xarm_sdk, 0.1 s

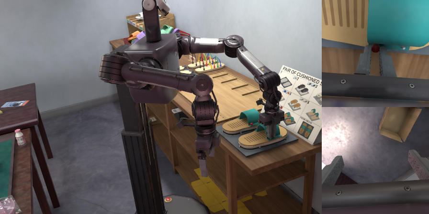R 389 -476 265, 0 0 -100, 0 100 0, 110. L 566 72 70, 0 0 -100, 77 64 0, 13. Base. Camera 643 -1427 953, -35 84 -42, 94 33 -13
right.set_servo_cartesian([388.5, -476.0, 265.4, 179.9, -0.1, -180.0])
right.set_gripper_position(850)
left.set_servo_cartesian([566.4, 71.8, 70.3, -179.8, -0.1, 129.7])
left.set_gripper_position(100)
base.move(0.0, 0.0, 0.0)

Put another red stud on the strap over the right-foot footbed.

right.set_servo_cartesian([388.7, -476.2, 265.4, 179.9, -0.2, -180.0])
left.set_servo_cartesian([566.2, 71.1, 65.4, -179.8, -0.1, 129.6])
left.set_gripper_position(61)
base.move(0.2, 0.0, 0.0)
